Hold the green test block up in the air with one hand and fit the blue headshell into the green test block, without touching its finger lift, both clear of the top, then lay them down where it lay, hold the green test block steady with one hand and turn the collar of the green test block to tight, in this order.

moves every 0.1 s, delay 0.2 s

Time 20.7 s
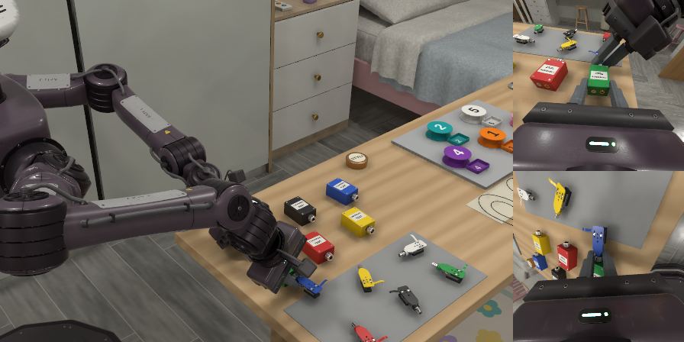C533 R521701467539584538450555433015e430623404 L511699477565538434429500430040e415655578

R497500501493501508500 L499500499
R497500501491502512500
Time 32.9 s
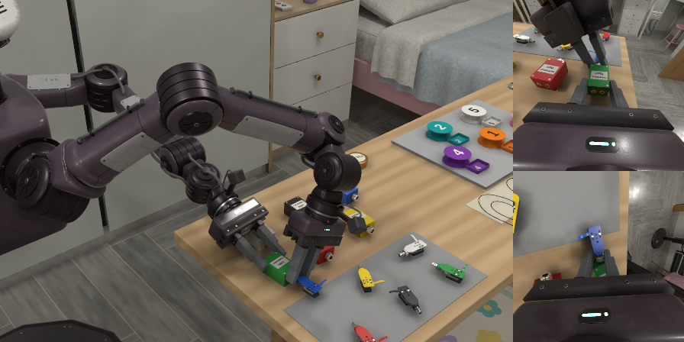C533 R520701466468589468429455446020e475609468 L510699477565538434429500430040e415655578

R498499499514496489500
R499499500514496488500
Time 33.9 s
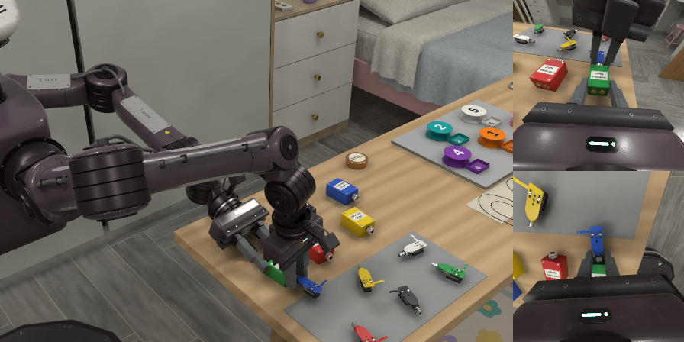C533 R520701467512599511432516428020e451615418 L511699477565538434429500430040e415655577

R499497502512496486500
R498497501511497487500
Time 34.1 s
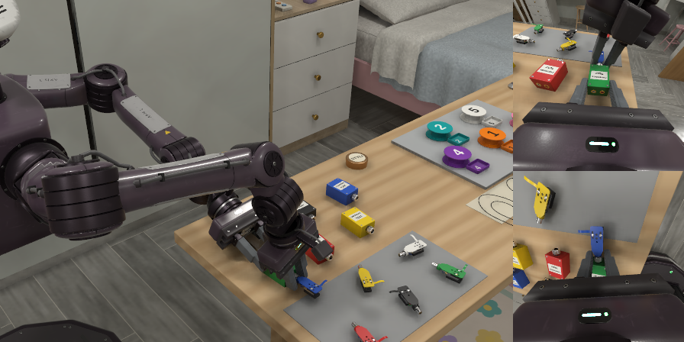C533 R521701467522595521438530428020e444617412 L511699477565538434429500430040e415655578

R498497501509497490500
R498497501506498494495
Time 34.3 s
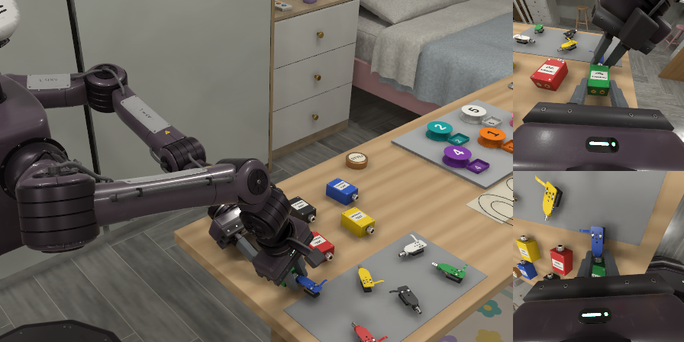C533 R521701467531590530443543430020e437619408 L511699477565537434429500430040e415655578

hold
hold
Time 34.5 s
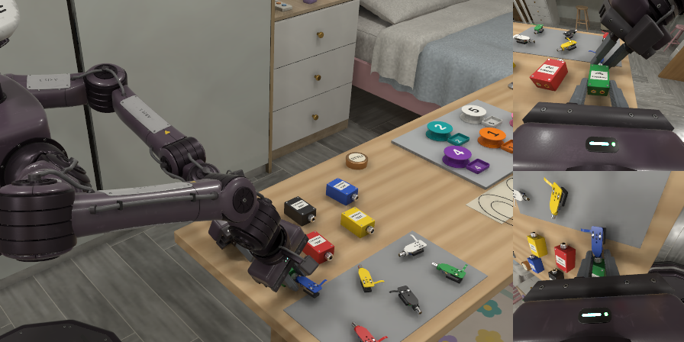C533 R521701467538585536448552432020e431620406 L510699477565537434429500430040e415655578

hold
hold
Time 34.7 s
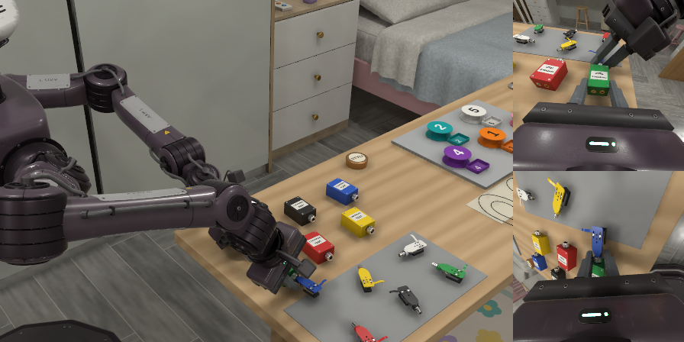C533 R521701467539584538450554433020e430620405 L510699477565537434429500430040e415655578

R497499500500499501495
hold
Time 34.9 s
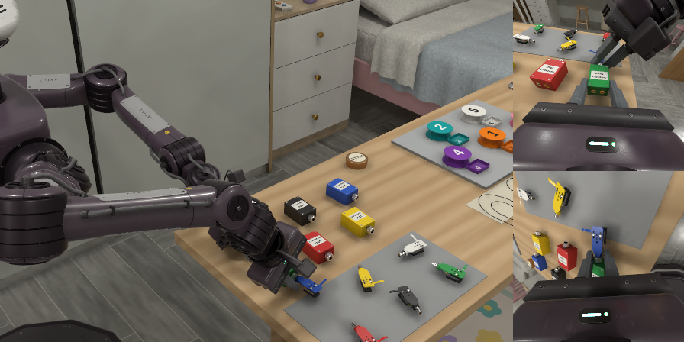C533 R521701468539583538450555433016e430620405 L511699477565538434429500430040e415655578

R498499501500499500495
R498499500498500502500
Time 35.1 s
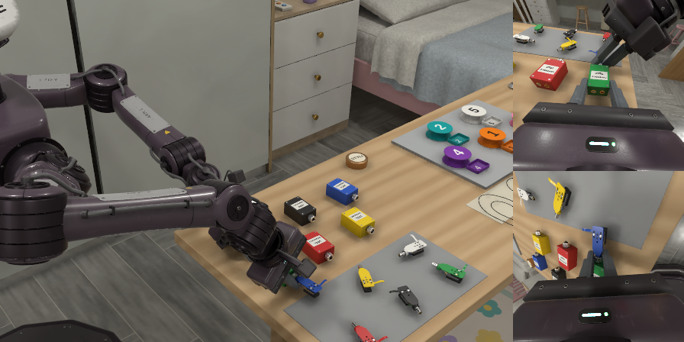C533 R521701468539583539450555433015e430620405 L511699477565538434429500430040e415655578

R497499500495501506500
R497499500492501510500
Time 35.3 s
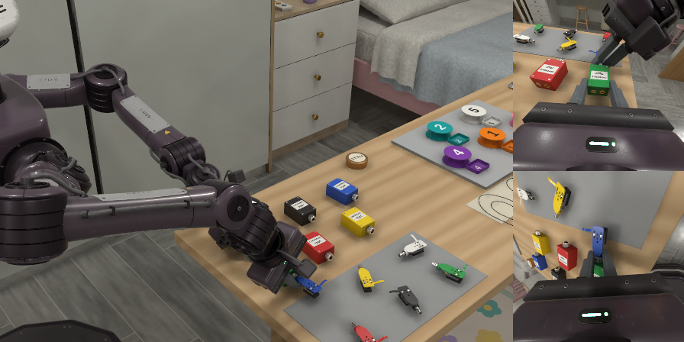C533 R521701468539583539450555433015e430620405 L511699477565538434429500430040e415655578

R497500500489502513500
R497500500488503515500
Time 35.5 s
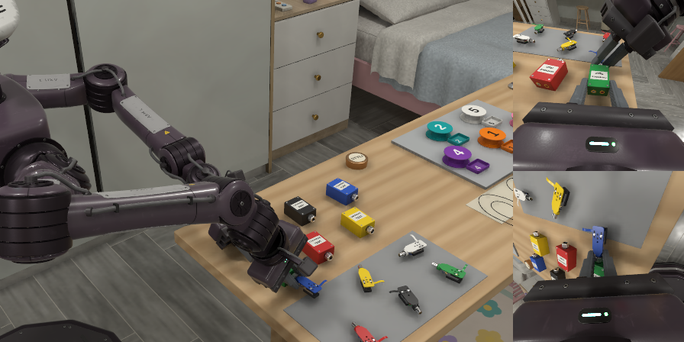C533 R521701467537586536447551432015e432620406 L510699477565537434429500430040e415655578

R497500499488504515500
R498499499487504515500
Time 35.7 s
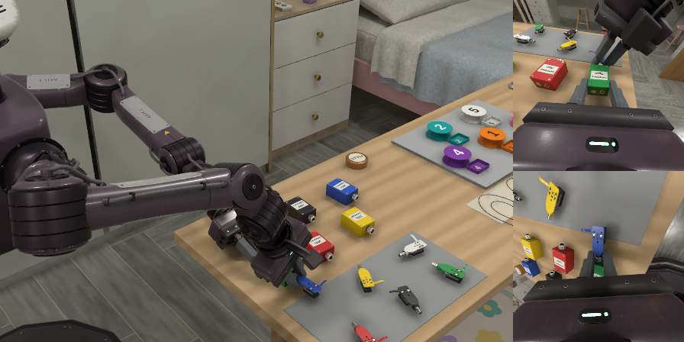C533 R521701467529592528442540429015e438619409 L511699477565537434429500429040e415655578

R498499499487505515500e538491531
R498500499487505514505e532482539
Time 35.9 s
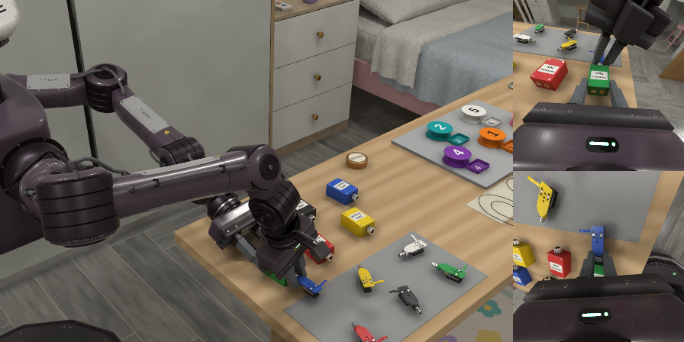C533 R521701467519596519436527428014e446618413 L511699477565538435429500429040e415655577

R497500499487505513500e527474548
R497500500487505513500
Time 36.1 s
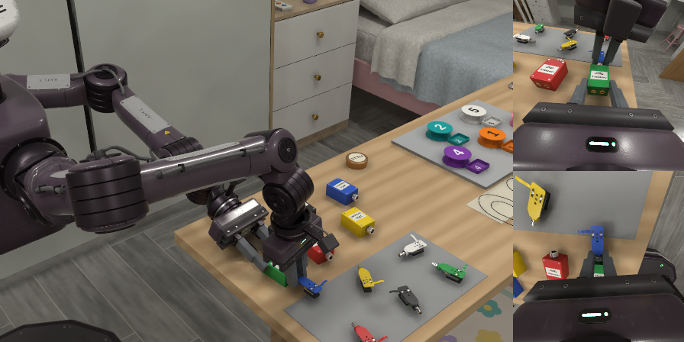C533 R520701467508599508431512428014e454616419 L511699477565538434429500429040e415655577

R498499500486505513500
R498499500486505512500
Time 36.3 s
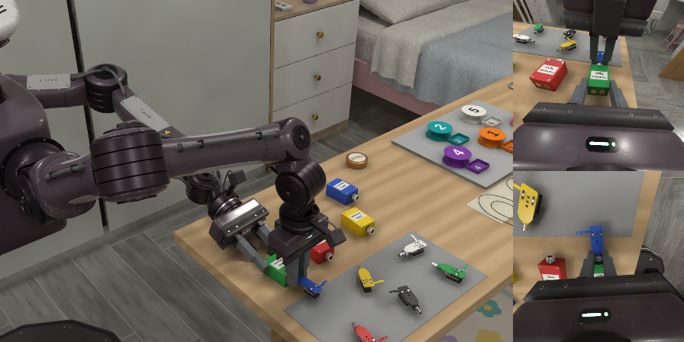C533 R520701466498600499428498430014e460610429 L511699477565538434429500430040e415655577

R498499500486505512500
R498499500487504511500
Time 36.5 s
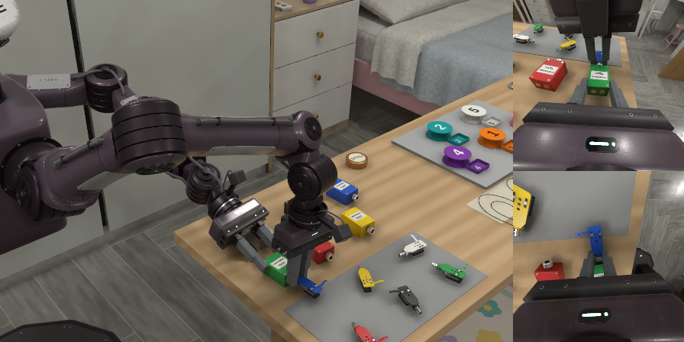C533 R520701466488599488427483434014e465607440 L511699477565538434429500430040e415655577

R498498501489504509500
R498498501492503507500
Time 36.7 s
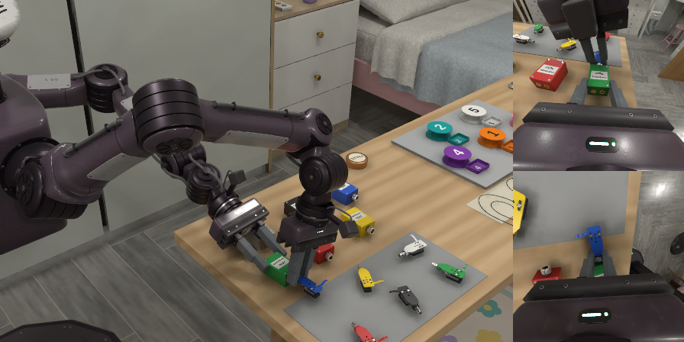C533 R520701466478595479427470439014e470606452 L511699477565538434429500430040e415655577

R498498501496502503500
hold
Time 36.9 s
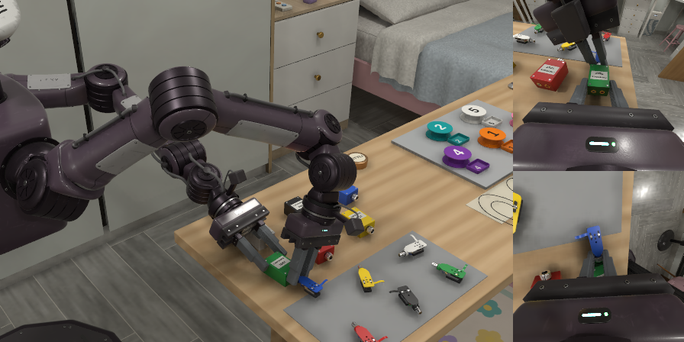C533 R520701466471591471428459443015e473607462 L511699477565538434429500430040e415655577

hold
R498498501500501500510 L498500498500500500510
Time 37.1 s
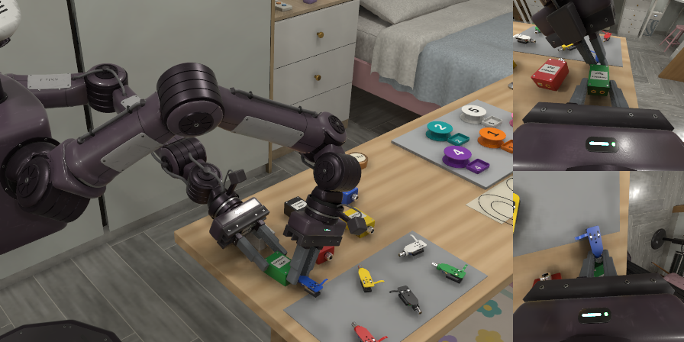C533 R520701466468589468429455446015e475608467 L511699477565538434429500430040e415655578

R498498501500501500508
hold
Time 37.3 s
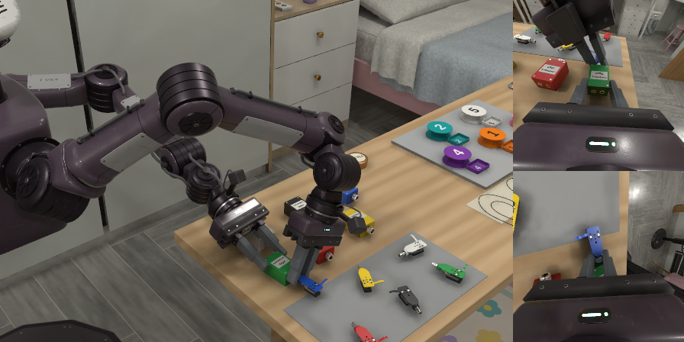C533 R520701466468589468429455446015e475608467 L511699477565537434429500430040e415655578

hold
hold
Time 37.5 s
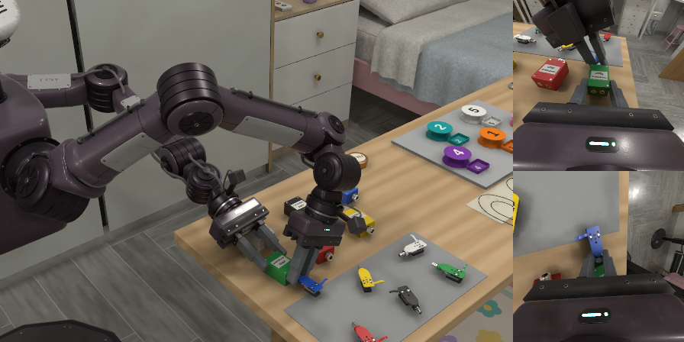C533 R520701466468589468429455446015e475608467 L511699477565537434429500430040e415655578

hold
R500497499501500499500 L498497500
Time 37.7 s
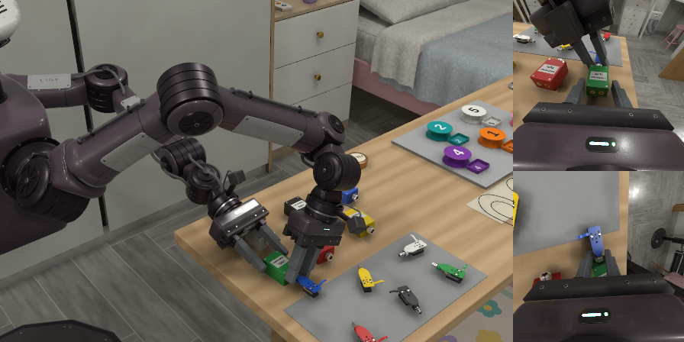C533 R520701467468589468429455446023e475608467 L511699477565538434429500430050e415655577

R501493500502500498500 L496493502
R502487501504500496500 L494487505
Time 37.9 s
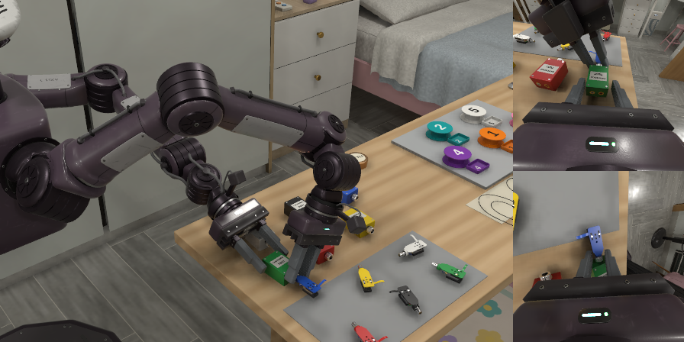C533 R520701467468589468429455446023e475608467 L511699477565538434429500430050e415655577

R503480502506500493500e488487486 L491480508
R503473501509500491500e481482479 L489474510
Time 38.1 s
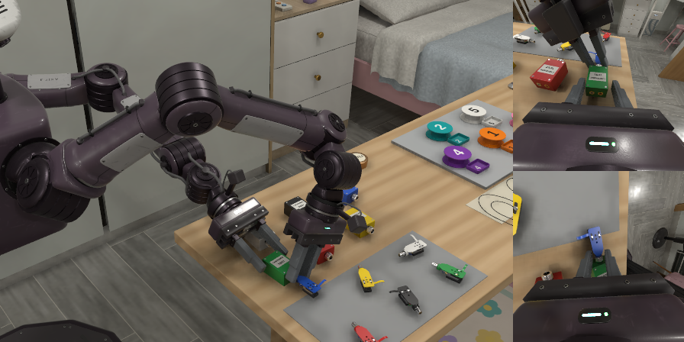C533 R520700467469590470428457446023e474608466 L510698477565538434429500430050e415655578

R502467499510500489500 L488470512
R501467497510500490500 L488472512e493482515
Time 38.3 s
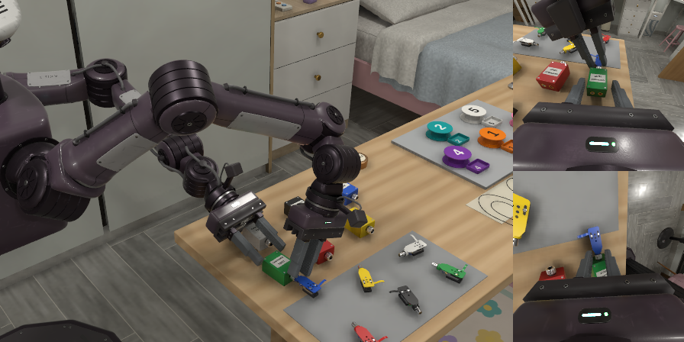C533 R521696467473593474426463444023e471604462 L509694479565538434429500430050e414652581

R500473496508500492500 L491478509
R500483497505500495500 L495486505
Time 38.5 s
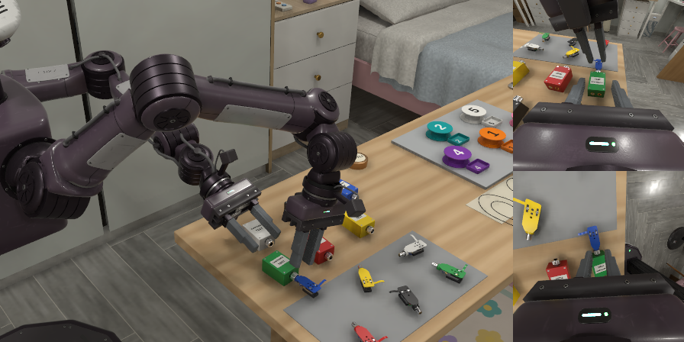C533 R522689467481596481424473441023e465600455 L506688481565537434429500430050e413649585

R500493499 L497494502
hold
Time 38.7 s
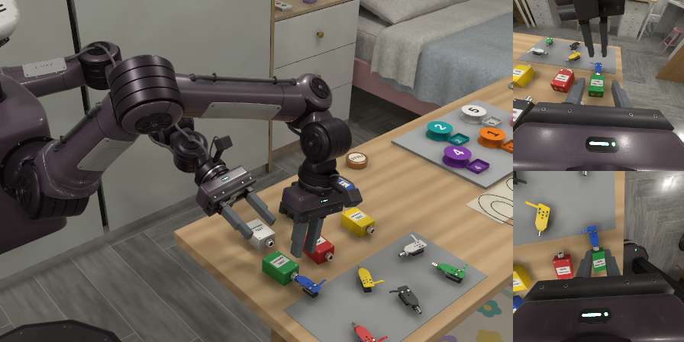C533 R522684466486598486422481440023e461598449 L505684483565537434429500430050e411645587

L499499501
hold
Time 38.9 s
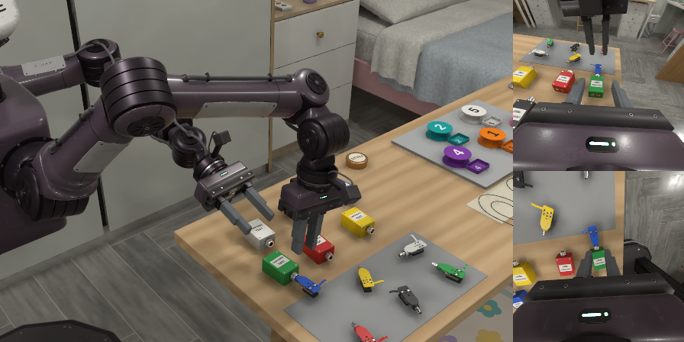C533 R522681466489599489422485440023e459598447 L504681484565538434429500430050e411644588

hold
hold
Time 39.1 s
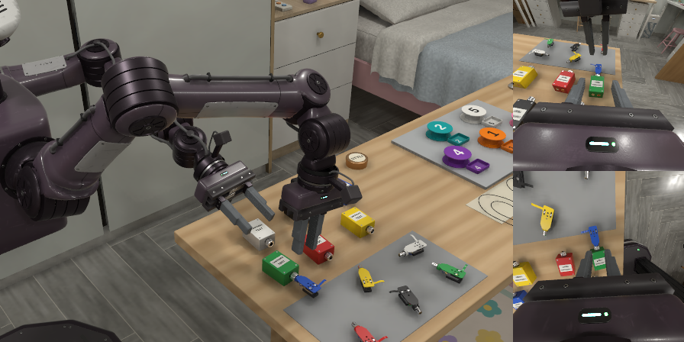C533 R523681466489599489422484440023e459598447 L504681484565538434429500430050e411644588

hold
hold
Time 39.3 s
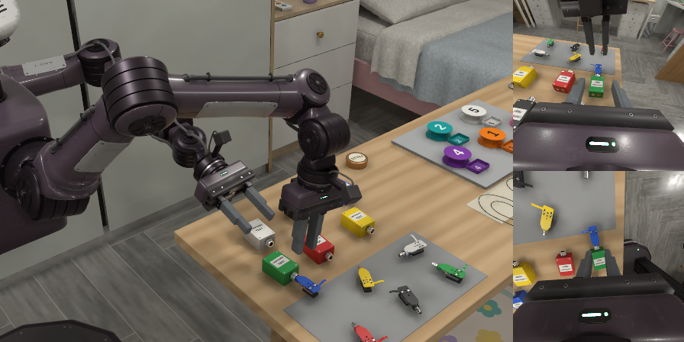C533 R523681466489599489422484440023e459598447 L504681484565538434429500430050e411644588

hold
hold
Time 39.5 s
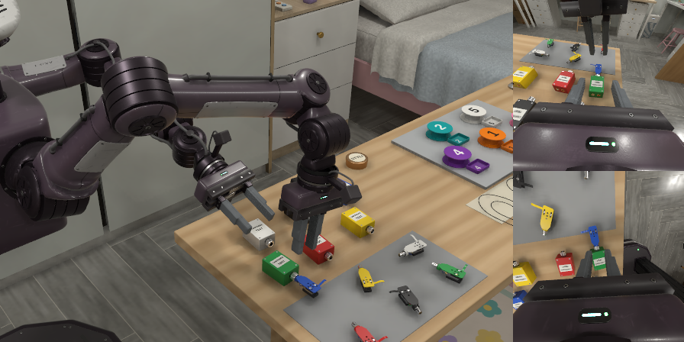C533 R523681466489599489422484440023e459598447 L504681484565538434429500430050e411644588

hold
hold
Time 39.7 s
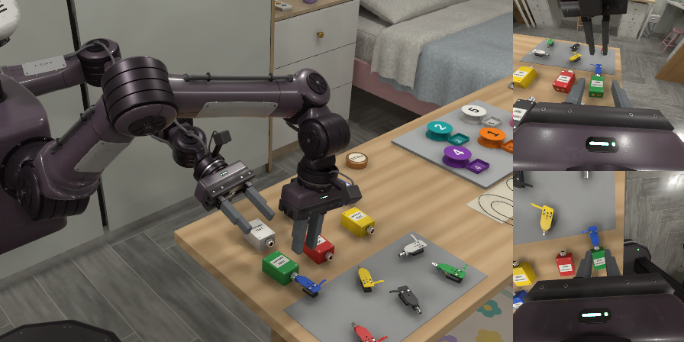C533 R523681466489599489422484440023e459598447 L504681484565538434429500430050e411644588

done
